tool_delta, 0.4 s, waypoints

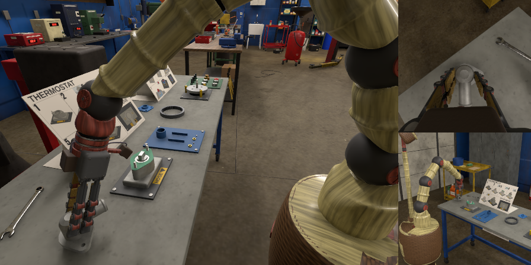R -279 409 317, -30 91 -29, -69 0 73, 48. Camera 1325, 0 50 86, 100 0 0

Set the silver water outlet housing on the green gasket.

R528502425484495511490
